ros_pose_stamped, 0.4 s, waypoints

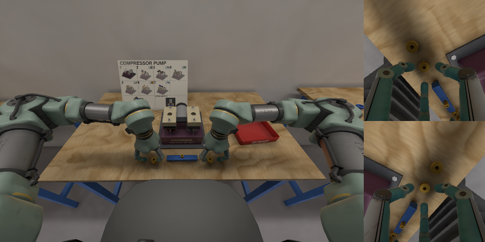R 372 -127 51, 1 0 -100, -100 -1 -1, 49, tips 0 -33 147, 28 16 146, -28 16 146. L 370 127 53, 0 0 -100, 100 1 0, 49, tips 0 34 146, 27 -15 147, -28 -16 147. Base. Head 0 45. Camera 107 0 529, 70 0 -71, 0 -100 0
right_pose: {position: {x: 0.3718, y: -0.1267, z: 0.0514}, orientation: {x: -0.710, y: 0.704, z: -0.001, w: 0.003}}
right_gripper: {position: 0.0487}
right_thumb: {thumb_x: 0.0000, thumb_y: -0.0332, thumb_z: 0.1466}
right_index: {index_x: 0.0277, index_y: 0.0158, index_z: 0.1462}
right_middle: {middle_x: -0.0278, middle_y: 0.0156, middle_z: 0.1463}
left_pose: {position: {x: 0.3702, y: 0.1275, z: 0.0531}, orientation: {x: -0.705, y: -0.709, z: 0.000, w: 0.001}}
left_gripper: {position: 0.0493}
left_thumb: {thumb_x: 0.0000, thumb_y: 0.0340, thumb_z: 0.1464}
left_index: {index_x: 0.0275, index_y: -0.0153, index_z: 0.1465}
left_middle: {middle_x: -0.0283, middle_y: -0.0160, middle_z: 0.1466}
base: {forward: 0.0000, left: 0.0000, turn_left: 0.000}
head: {pan: 0.001, tilt: 0.787}

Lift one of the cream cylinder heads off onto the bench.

right_pose: {position: {x: 0.4113, y: -0.1397, z: 0.1951}, orientation: {x: -0.710, y: 0.704, z: -0.001, w: 0.002}}
right_gripper: {position: 0.0844}
right_thumb: {thumb_x: 0.0000, thumb_y: -0.0499, thumb_z: 0.1465}
right_index: {index_x: 0.0439, index_y: 0.0253, index_z: 0.1461}
right_middle: {middle_x: -0.0434, middle_y: 0.0255, middle_z: 0.1462}
left_pose: {position: {x: 0.4158, y: 0.1066, z: 0.1995}, orientation: {x: -0.705, y: -0.709, z: 0.000, w: 0.002}}
left_gripper: {position: 0.0843}
left_thumb: {thumb_x: 0.0000, thumb_y: 0.0505, thumb_z: 0.1462}
left_index: {index_x: 0.0432, index_y: -0.0247, index_z: 0.1464}
left_middle: {middle_x: -0.0437, middle_y: -0.0248, middle_z: 0.1464}
head: {pan: 0.003, tilt: 0.785}
